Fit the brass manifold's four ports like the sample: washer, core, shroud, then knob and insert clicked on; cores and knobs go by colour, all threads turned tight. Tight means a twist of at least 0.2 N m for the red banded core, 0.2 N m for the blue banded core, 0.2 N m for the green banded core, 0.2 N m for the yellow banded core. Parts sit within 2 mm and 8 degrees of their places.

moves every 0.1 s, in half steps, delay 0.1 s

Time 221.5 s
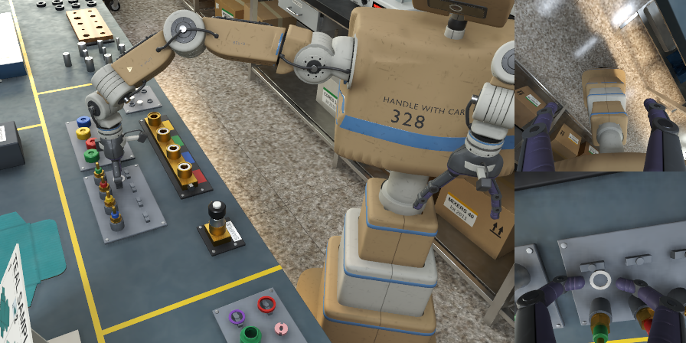C539 R416707494501600500526500403041t500471630i500528630e465608506 L605658423500600500401500516126t500575646i500426647e657580416

R505498504
hold
hold
Rt500505500i500495500
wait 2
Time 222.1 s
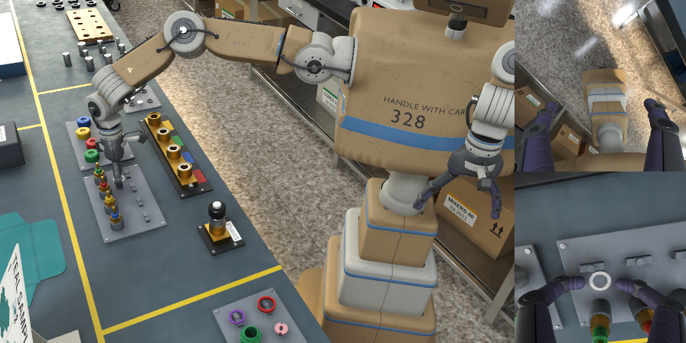C539 R416707494501600500526500403035t500474630i500526630e465608506 L605658423500600500401500515126t500575646i500426647e657580416

R505498504t500503500i500495500
hold
Rt500497501i500496501
Ri500496501
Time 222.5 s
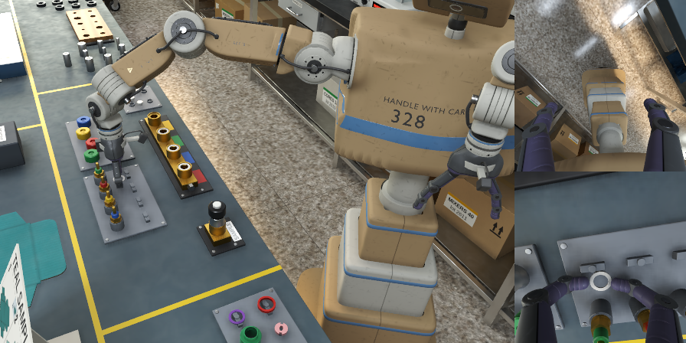C539 R416707494501600500526500403028t500477630i500521630e465608506 L605658423500600500401500516126t500575646i500426647e657580416

R504498502i500496501
Rt500498500i500495500
Ri500495500
Ri500495500
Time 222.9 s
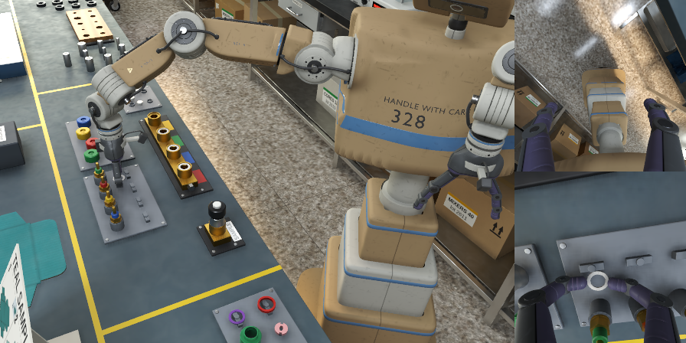C539 R416707494501600500526500403025t500474629i500516630e465609506 L605658423500600500401500515126t500575646i500426647e657580416

Ri500496501
Rt500503500i500499500
R505498504t500506499i500497498
Ri500497498
Rt500506499i500494498
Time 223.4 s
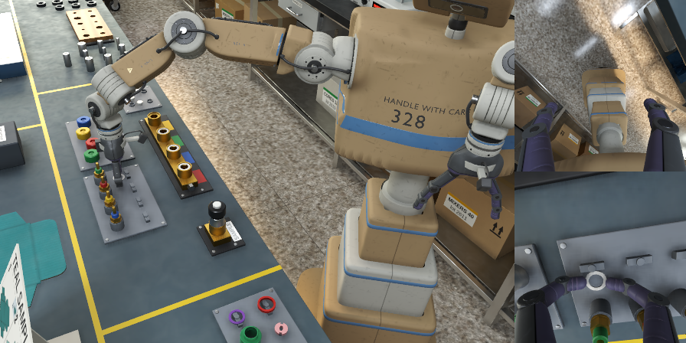C539 R416707494501600500526500403024t500474630i500515630e465608506 L605658423500600500401500516126t500575646i500426647e657580416

hold
hold
R506490501498500501500
R505482504
R506470515
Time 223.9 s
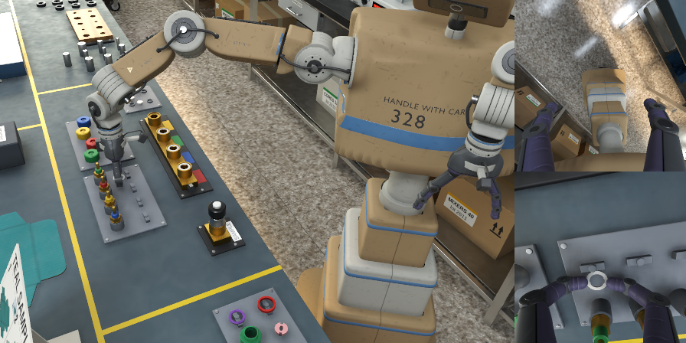C539 R416707494500600500526500403024t500475630i500516631e466608506 L605658423500600500401500516126t500575646i500426647e657580416

R511460532
R517454557
R521456579
R524460599
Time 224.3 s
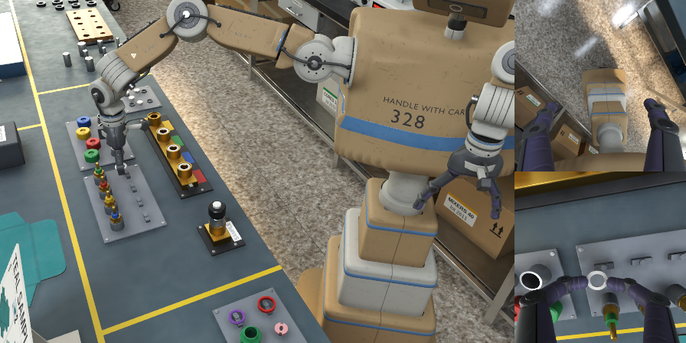C539 R418698503500600500526500403024t500476631i500516631e469596514 L605658423500600500401500515126t500575646i500426647e658580416

R526464613
R527468614
R527470617
R526474615
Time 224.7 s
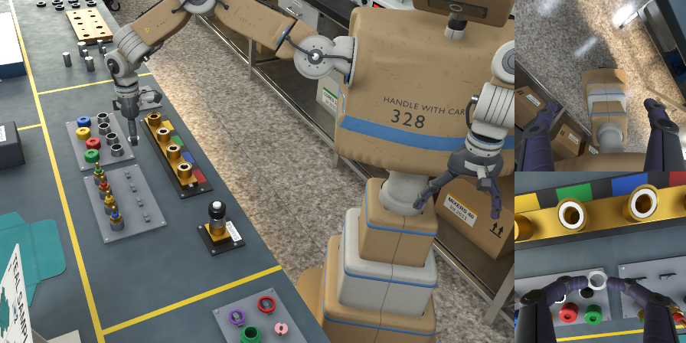C539 R423692527500600499526499403024t500476631i500516631e476589526 L605658423500600500401500516126t500575646i500426647e657580416

R526480613
R524486597
R518492579
R513500558
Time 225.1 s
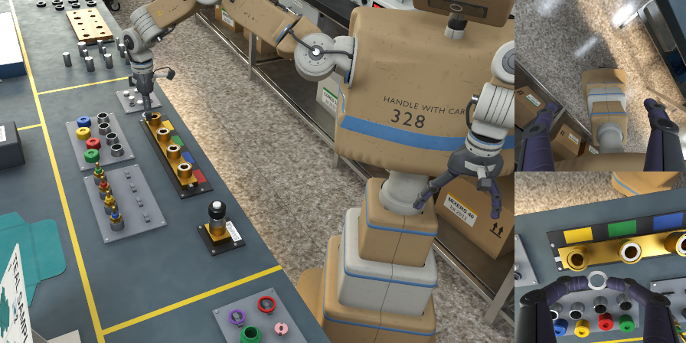C539 R428689547500600499526499403024t500476631i500516631e479588532 L605658423500600500401500516126t500575646i500426647e657580416

R510506537
R506508518
R504508505
hold
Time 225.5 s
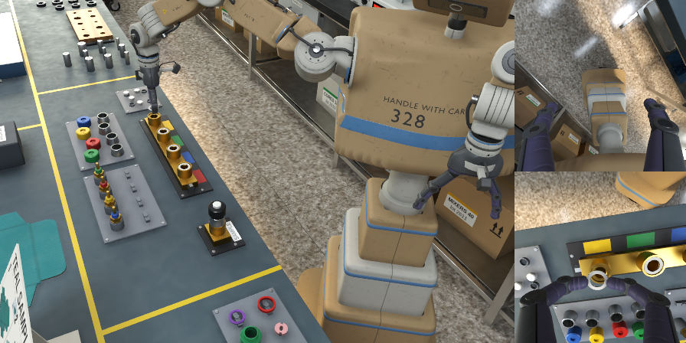C539 R430690556500600499526499404024t500476631i500516631e480591536 L605658423500600500401500515126t500575646i500426647e657580416

R503500500
hold
hold
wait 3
R500498500
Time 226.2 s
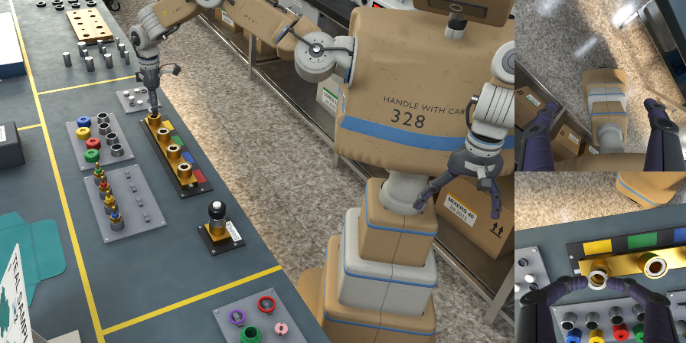C539 R430691556500600500526500403024t500476631i500516631e480591536 L605658423500600500401500516126t500575646i500426647e657580416

hold
hold
hold
R503506498
R505514494
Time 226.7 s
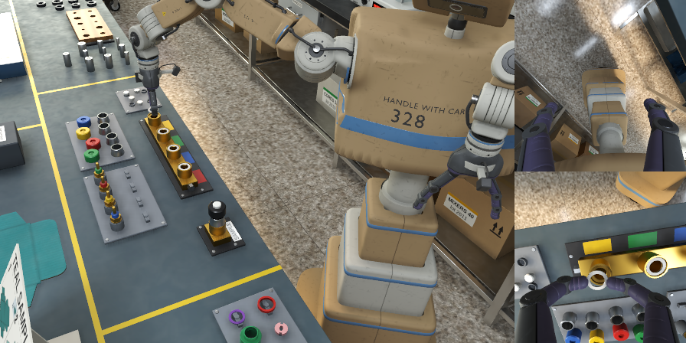C539 R430691556500600500526500403024t500476631i500516631e480591536 L605658423500600500401500516126t500575646i500426647e657580416

R505514496
R504510499
R503506500
hold
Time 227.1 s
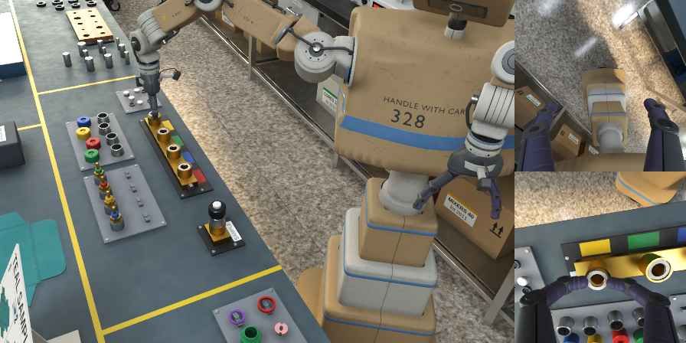C539 R430695555500600500526500403024t500476631i500516631e479593536 L605658423500600500401500516126t500575646i500426647e657580416

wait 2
Rt500502499i500496498
Rt500499500i500499500
Rt500498500i500502500
Rt500495500i500505500
